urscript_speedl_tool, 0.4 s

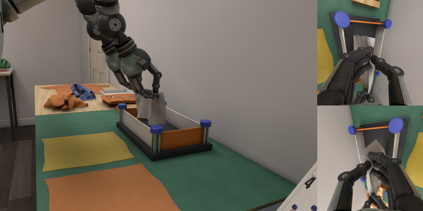R -11 140 769, 51 82 26, -74 57 -36, 0, tips 0 -6 143, 23 4 146, 0 11 148, -23 5 145. L -78 141 910, 52 82 25, 73 -58 36, 0, tips 0 10 144, 23 -1 145, 0 -7 148, -23 -2 145. Base. Camera 330, 1 23 97, 100 -4 0

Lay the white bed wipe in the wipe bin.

speedl(in_tool([-0.001, 0.029, 0.029, -0.33, 0.00, 0.00]), a=5) # right
rq_move(255) # right
set_thumb([0.000, 0.000, 0.000]) # right
set_index([0.000, 0.000, 0.000]) # right
set_middle([0.000, 0.000, 0.000]) # right
set_ring([0.000, 0.000, 0.000]) # right
speedl(in_tool([0.002, -0.030, 0.027, 0.32, 0.00, -0.01]), a=5) # left
rq_move(255) # left
set_thumb([0.000, 0.000, 0.000]) # left
set_index([0.000, 0.000, 0.000]) # left
set_middle([0.000, 0.000, 0.000]) # left
set_ring([0.000, 0.000, 0.000]) # left
set_base([0.000, 0.000, 0.000])
